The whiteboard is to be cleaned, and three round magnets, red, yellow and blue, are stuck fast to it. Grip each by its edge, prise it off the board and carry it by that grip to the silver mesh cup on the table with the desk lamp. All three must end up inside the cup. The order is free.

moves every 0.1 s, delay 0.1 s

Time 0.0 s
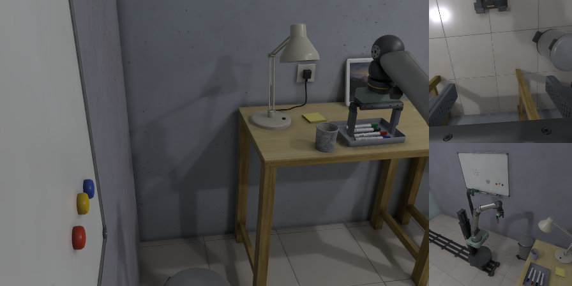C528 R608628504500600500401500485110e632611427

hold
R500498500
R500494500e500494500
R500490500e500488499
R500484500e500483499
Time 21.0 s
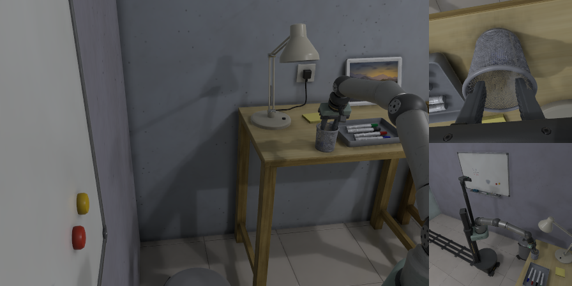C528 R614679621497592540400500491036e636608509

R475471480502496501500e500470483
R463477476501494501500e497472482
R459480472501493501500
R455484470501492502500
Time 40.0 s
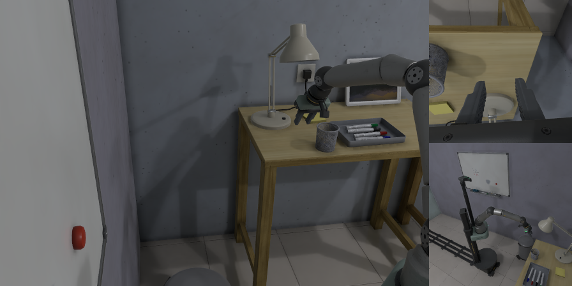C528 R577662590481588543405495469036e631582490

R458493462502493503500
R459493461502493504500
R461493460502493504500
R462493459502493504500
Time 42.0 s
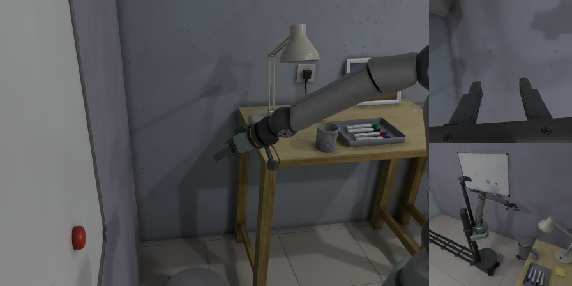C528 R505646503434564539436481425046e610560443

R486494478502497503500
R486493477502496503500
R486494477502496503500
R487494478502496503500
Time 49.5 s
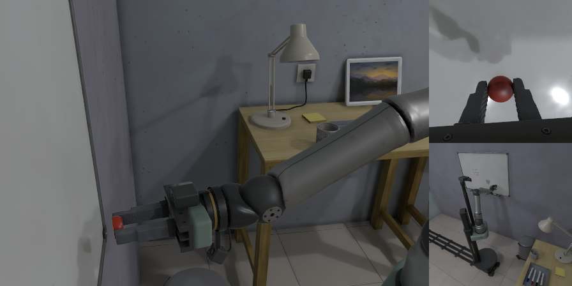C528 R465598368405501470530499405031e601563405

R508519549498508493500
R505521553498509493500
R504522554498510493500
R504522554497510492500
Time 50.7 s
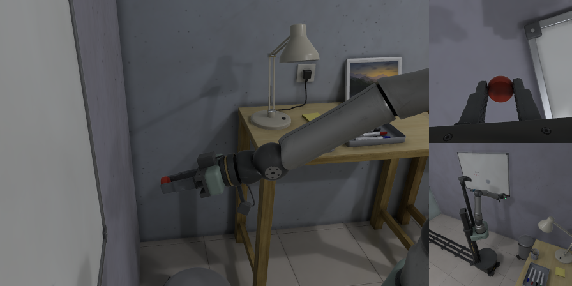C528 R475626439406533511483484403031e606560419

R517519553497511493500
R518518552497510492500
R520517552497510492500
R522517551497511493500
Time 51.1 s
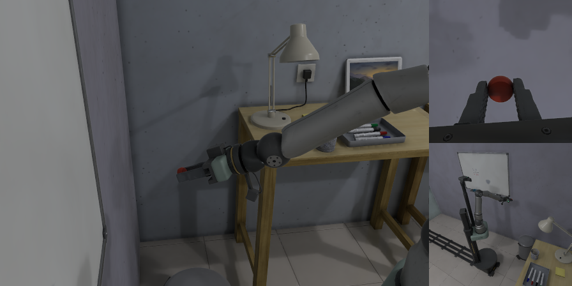C528 R482633459412543522468483407031e606560422

R523516550497511493500
R525515550497510493500
R527515550497510493500
R529514549496510493500
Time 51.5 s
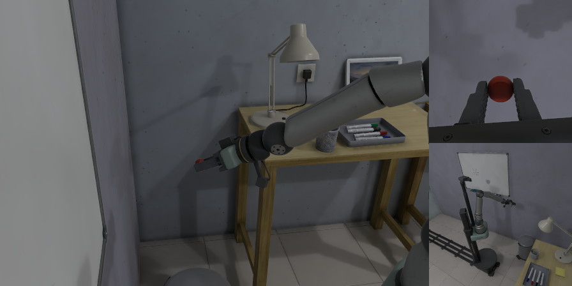C528 R493640482422553533452483414031e606560428

R528512546496510493500
R527509542497509494500
R523508535498507495500
R522507532498507496500
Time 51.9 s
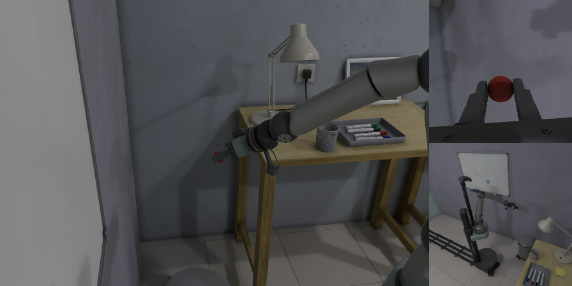C528 R505645502433562541438484423031e609560438

R524507533498507496500
R526507534497507495500
R529507538497508495500
R533507541497509495500
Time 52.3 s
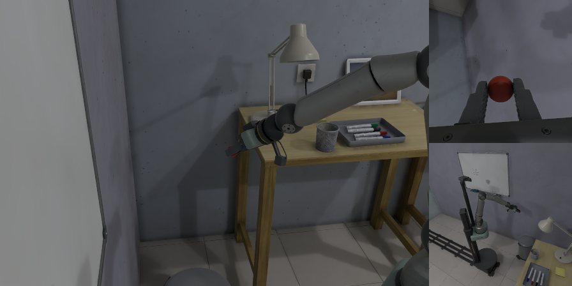C528 R515648515441568545430486430031e611560444

R536507542497509495500
R538507544496509494500
R538506543496509494500
R538505542497509495500
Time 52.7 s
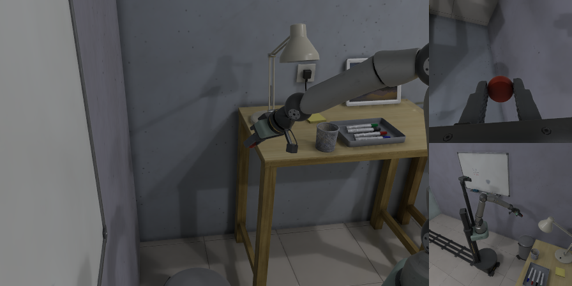C528 R531651534454574548420488441031e615562452

R539504542497509495500
R540504541497508495500
R540504541497508496500
R541504539497508496500e510508521
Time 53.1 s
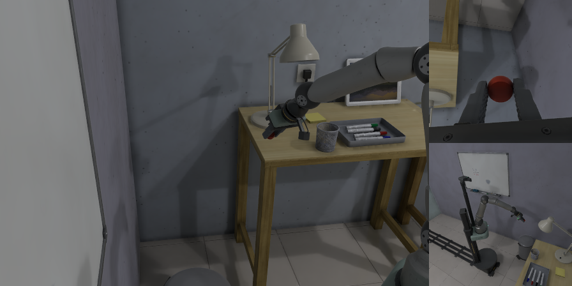C528 R548653552465580549413492452031e618564460

R541504539497508496500
R541504539497508496500
R541504538497508497500
R542504537497508497500
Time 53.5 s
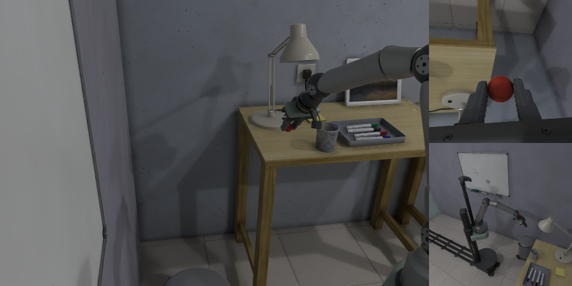C528 R565655569476584549407495463031e622568469

R542505537497508497500
R542506537497507497500
R542507536497507498500
R542508536498507498500
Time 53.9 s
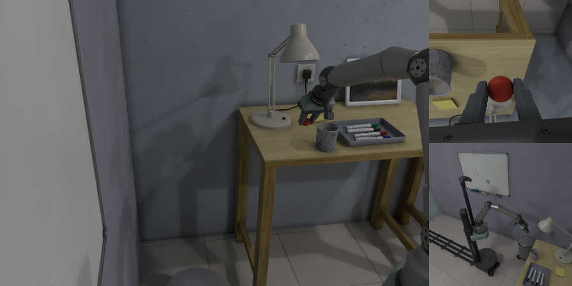C528 R586658587486588546403497475031e627575482

R541510536498507498500e512521526
R541512536498507498500
R540515537498506499500
R535518537498505499500
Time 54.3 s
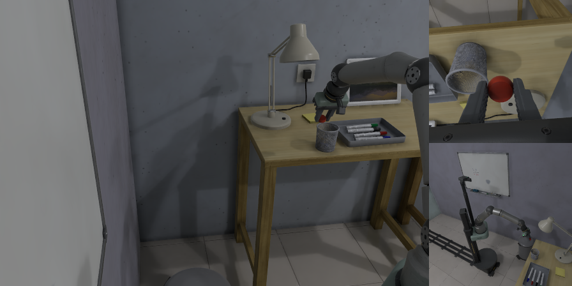C528 R604663603493590544401499485031e631586494

R531521535498505499500
R522521531499504499500
R513519525
R505515518500501500500
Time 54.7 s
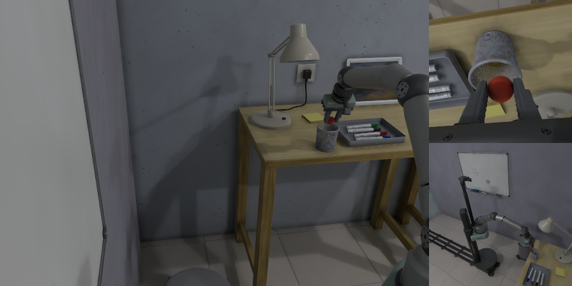C528 R614672617496591542400500490031e633600505

R502510511
hold
hold
hold
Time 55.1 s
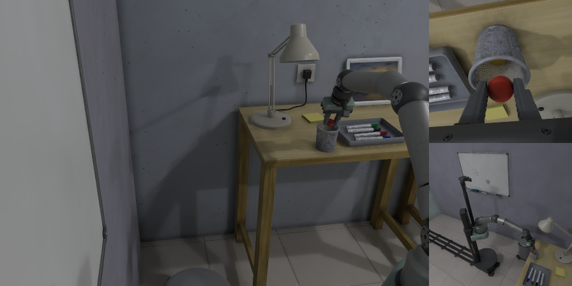C528 R615674620496591542400500491031e632604508

hold
R500505502
R500511504499500500500
R500519507
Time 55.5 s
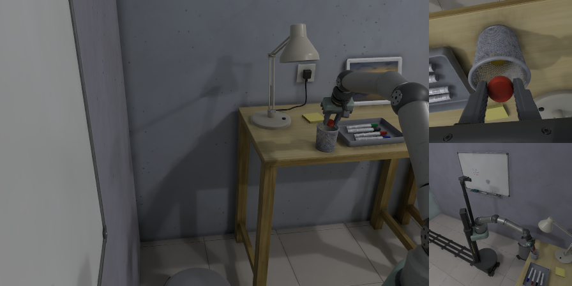C528 R615676620496591542400500491031e632605508

R500522509498500500500
R500523509
R499522509498500500500
R499518507
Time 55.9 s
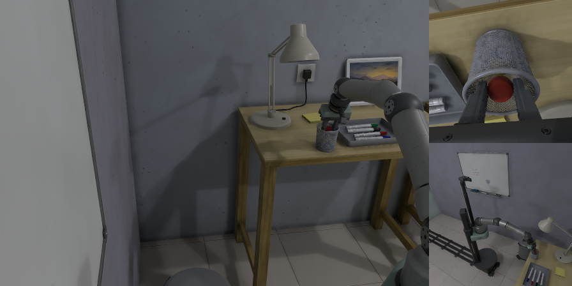C528 R615685624496592539400500491031e631614512

R499516507
R500513505
R500511504499500500500
R500508503
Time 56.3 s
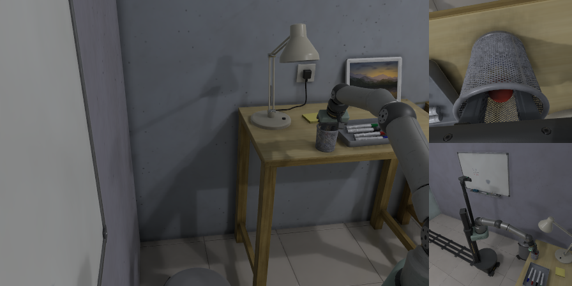C528 R614692626496592538400500491031e630622516

R500507503
hold
R500501501500500499510
R500500500500500499505
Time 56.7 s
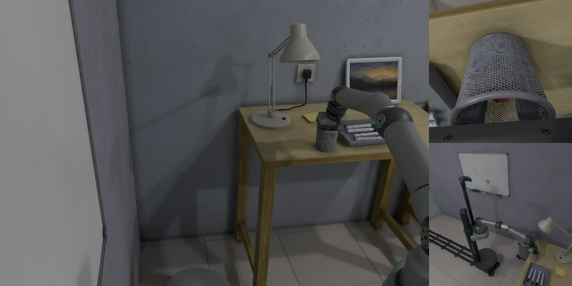C528 R614694628497593537400500491041e629627517

R499500500500500500500
R500500500
hold
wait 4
R500495498
